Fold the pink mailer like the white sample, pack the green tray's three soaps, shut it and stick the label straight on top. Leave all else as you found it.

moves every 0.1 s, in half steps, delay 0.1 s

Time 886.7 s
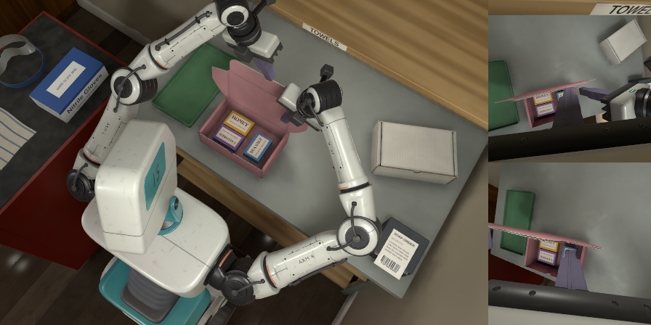C569 R533757384478593530581534453000e566721297 L522727399534594501577473442000e441708381

hold
R506500506 L504510507
R510500513 L509518511
R511502517 L511522514
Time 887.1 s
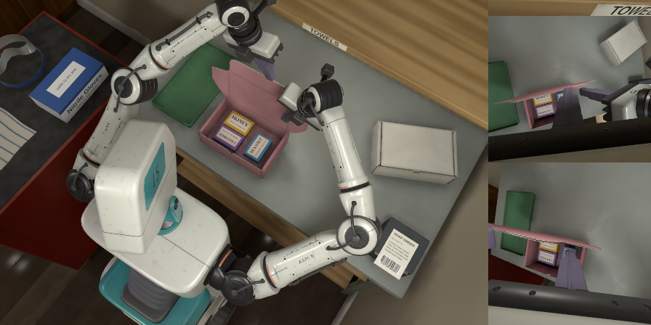C569 R534756386478593530581534453000e566721298 L523729400534594501577473442000e441709382

R509502514 L509520511
R506500508 L501516501
L494514492
L490512484
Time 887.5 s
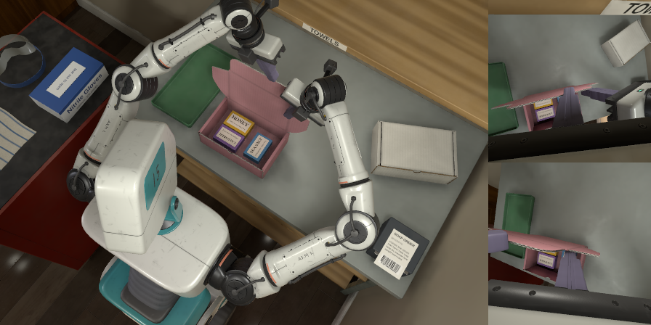C569 R535757388478593530581534453000e565722300 L524733401534594501577473443000e439710385

L487512482
L486516477e469490511
L484518476501500501500e468490510
L481522470504500501500e463494517
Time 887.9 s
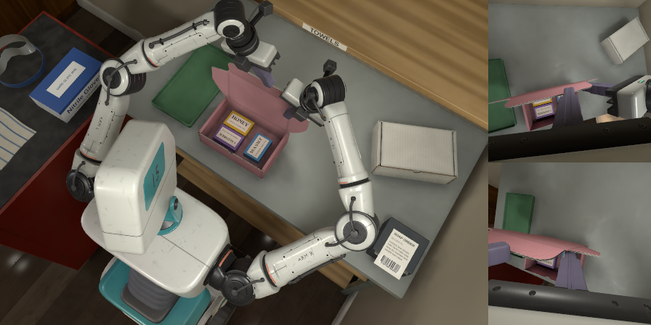C569 R535757387478593529581534453000e565722300 L521734396536593503577472442000e432708388

R506500500 L480532469506500500500e456496521
R511502483 L477540466506500497500
R520500460 L477548466506500497500
R545498449 L483556472506500497500
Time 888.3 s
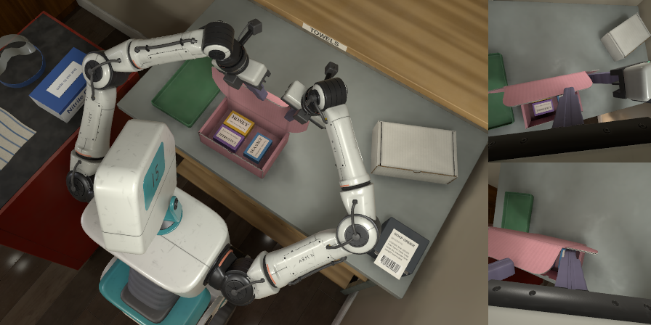C569 R537757383478593530581534453000e568722295 L516740389539592508576473441000e421707392

R565502449 L489560480504500499500
R571512466497500503500e515516467 L496562493503502500500
R564522487493500504500 L503560503
R541526510490500504500 L509550511e500512511
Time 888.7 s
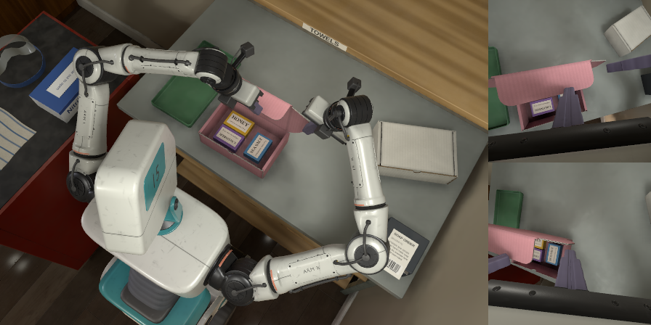C569 R551759376477593528581535452000e571726288 L514752386540591510575473440000e417710396

R518528524490500504500 L511540517
R504518518 L513530518
L509524517
L480514500
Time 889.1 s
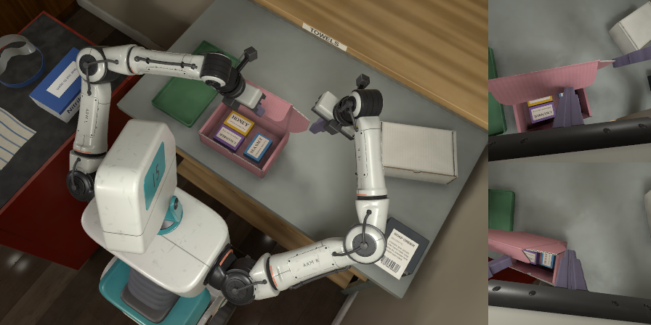C569 R553762379475594524580534450000e571727293 L517758390540591510575473440000e418712398

L448506485
R499498501 L418500486499498501500
L402502496494500503500e415504515
L403502522492500503500
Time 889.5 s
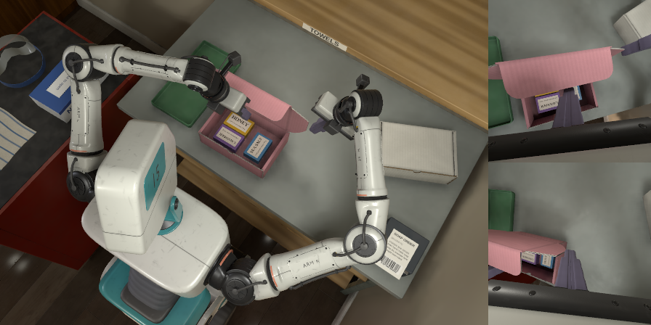C569 R553762379475594524580534450000e571727293 L501760387540591509576473441000e403713401

L407502548489500506500
L414504570486502506500
L424504580486502506500e438544517
L440506589484500507500e459536513
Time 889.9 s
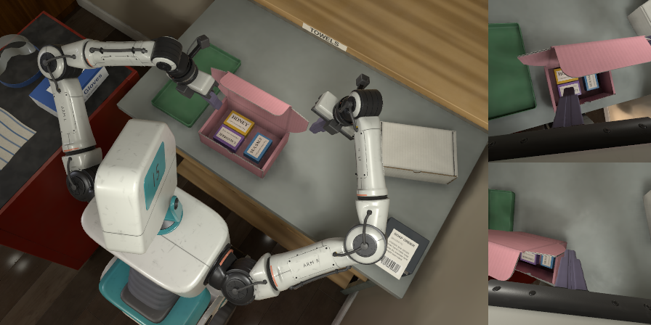C569 R553762379475594524580534450000e571727293 L482760401537593500576469443000e386722406

L454506595484500507500e484530513
L465508601484500507500e503526514
L476506598486500506500e518518513
L502506578e535508513
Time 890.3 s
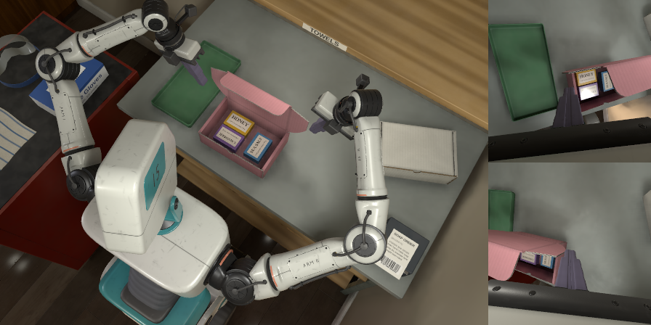C569 R553762379475594524580534450000e571727293 L474762422533594488577466446000e386728409

L524506552499500501500e542500508
L524502527
hold
hold
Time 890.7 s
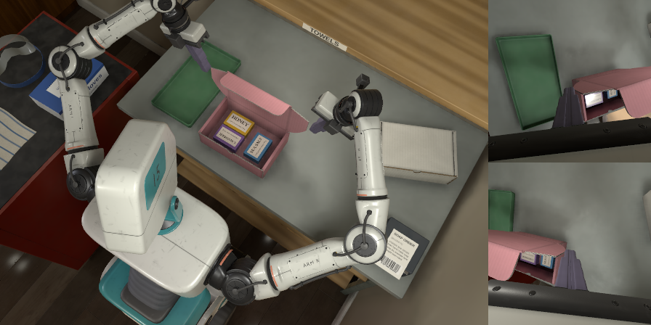C569 R553762379475594524580534450000e571727293 L477762429532594486577465447000e392728410

hold
hold
hold
R490500504 L508500491
R480500509 L514500483
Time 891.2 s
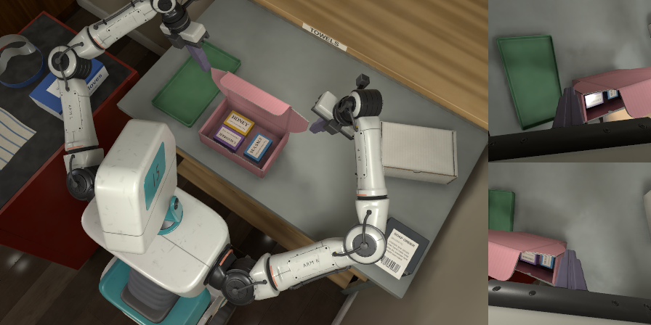C569 R553762379475594524580534450000e571727293 L477762429533594487577466447000e392728410

R479500499 L504500479
R482500485 L491500477
R477502477 L487502470
R473502476 L489502466
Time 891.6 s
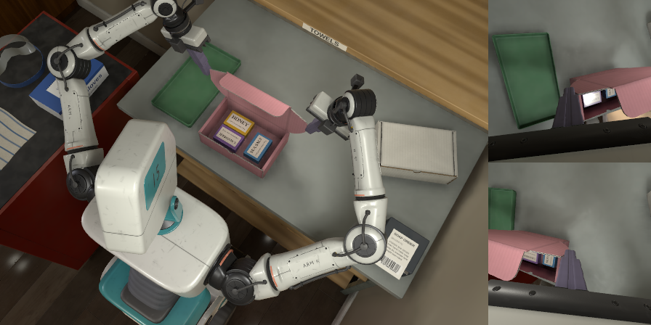C569 R549762377476594524580533450000e571727291 L477762424532594488578466447000e389728409

R467504479 L493502462
R465504482 L497504460
R462504485 L501504459
R460504492 L505504460e493492496
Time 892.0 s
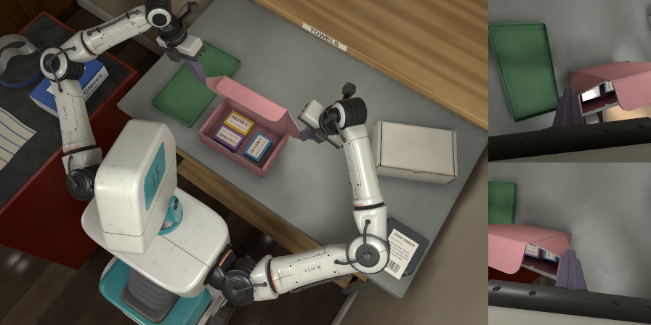C569 R543763372476594524580533450000e572727287 L475763417532594488578466447000e386728409

R459506499 L514506460
R456506504e494490503 L521506462
R458506514e490488513 L528506466
R462506521e490490521 L534506472
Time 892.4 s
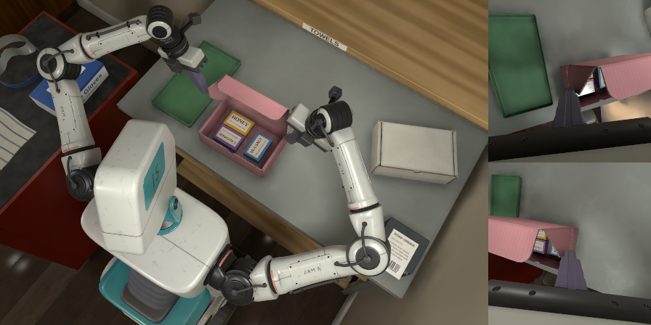C569 R534764372475594524580534450000e571725289 L478764409532594487577466447000e387726408

R470504521e492494520 L531504480
R482504516e494496514 L521504490
R514500508 L503500517
R545496503 L486496542
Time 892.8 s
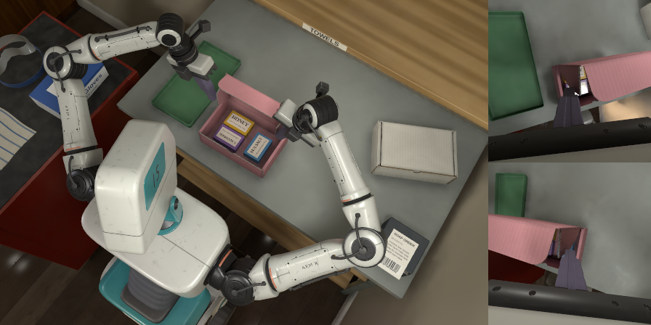C569 R529764375475594524580534451000e570724292 L483764405532594487577466447000e390726408

R561496495 L475496554
R559496491 L471494552
R547500496494500506500 L482490552503500500500
R533504501489500509500 L497488551504498499500e506494497
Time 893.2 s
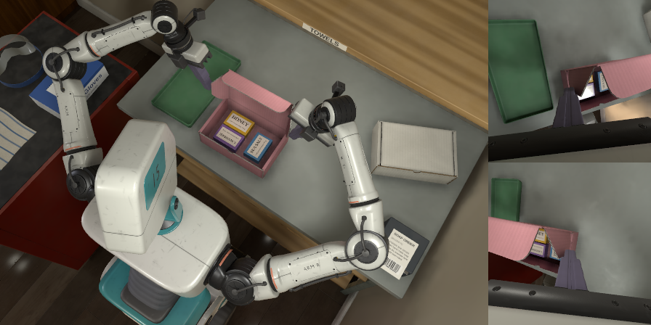C569 R542763375474594524580534450000e572727290 L478763417533594487577465447000e388728409

R517506503 L511490540504486501500
R504502501497500500500 L521488524503476506500
L526488511503470508500
L525492506500468508540
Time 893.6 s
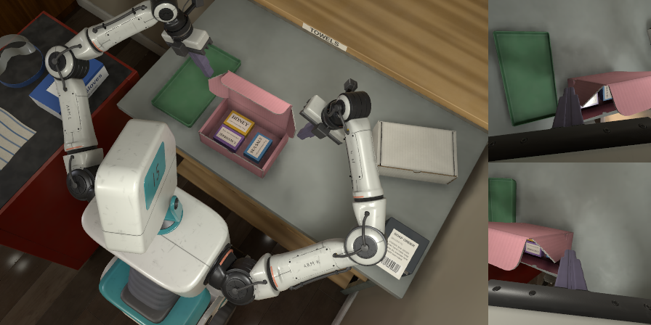C569 R545764375471594519579535449000e571728293 L481760424532595493584469456000e394724408

L525492503500470508540
L524492501500472508540
L518492501500476506540
L513496501499482504540
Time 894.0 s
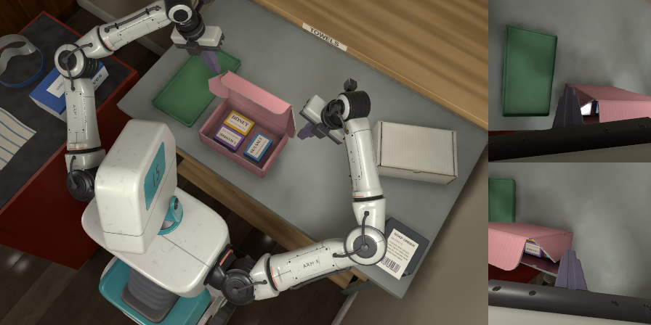C569 R545764375471594519579534449000e571728293 L486758425526596499594474476010e401720406

L506498500500492503540
L503500500500498500540
L500500500500500500539
hold
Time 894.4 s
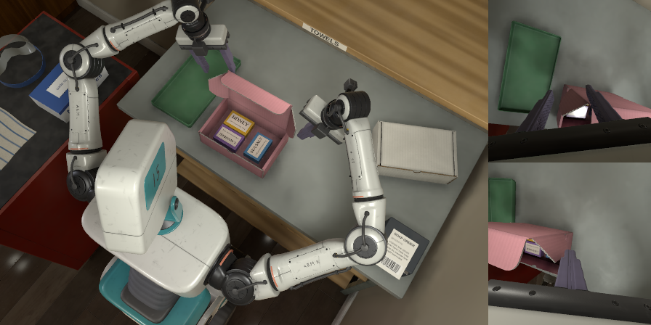C569 R545764375471594519579534449000e571728293 L487758425525597500595476481090e403719405

hold
hold
R496498507 L515500484496500501500
R490498513 L531500466492500506500e540490491
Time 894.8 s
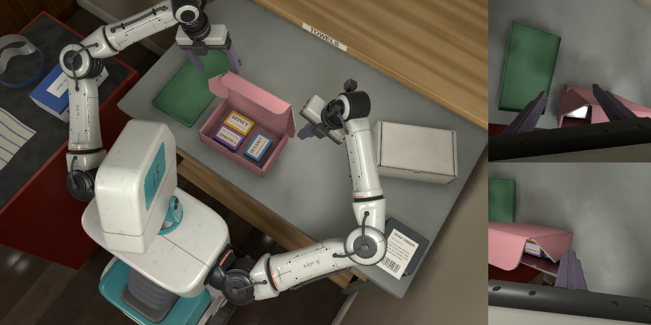C569 R544764376471594519579534449000e571727293 L488758424524597499595476482099e404719405

R486500517 L539502457489500509500e554488488
R485500516 L538500459489500509500e554494488
R476500513 L532500467493500504500e538496490
R469500509 L525498474
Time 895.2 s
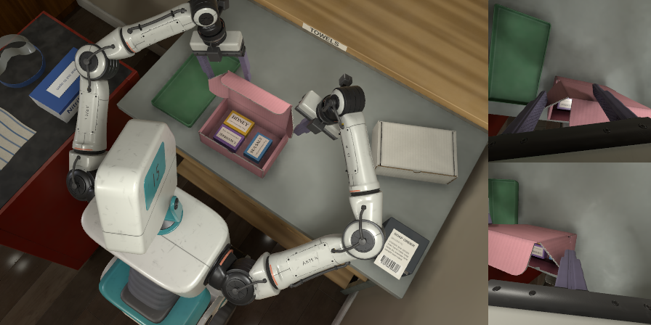C569 R541764379471594519579534449000e570726296 L496758415519598492597480483100e415717403

R466500506 L520498477
R469500503 L518498476
R473502502 L514500477
R476502499e494492500 L508500477
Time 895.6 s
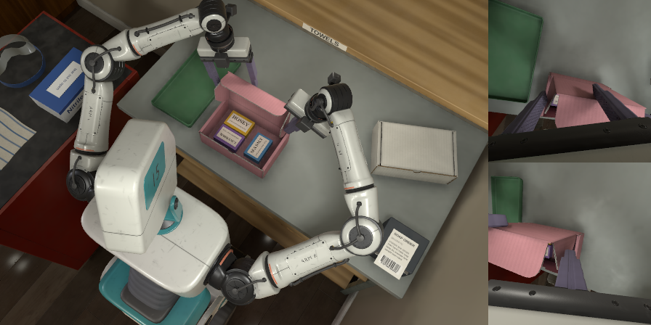C569 R534764379472594519579534449000e569725297 L500758411519598492597480483100e418717402

R479508490e500496489 L497504475500500497500
R479514479e507502482 L484508470503500497500
R482518476 L481514470508500494500
R484522476 L483518472511500491500
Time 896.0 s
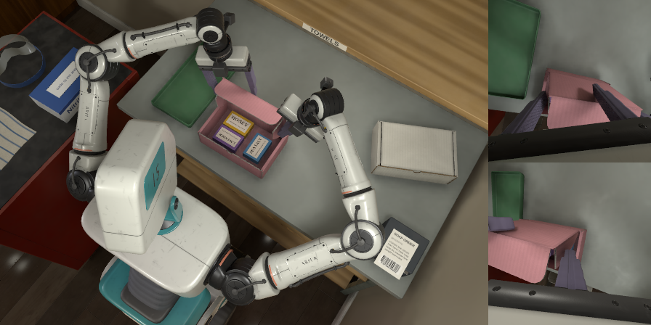C569 R530766376472594519579534449000e570725294 L498760405521598496596478482100e412716402

R486524477499498501500 L483522475511500491500
R486526480 L484524476511500491500
R487528484 L487528479510500493500
R490528484 L487530482510500493500e469498497
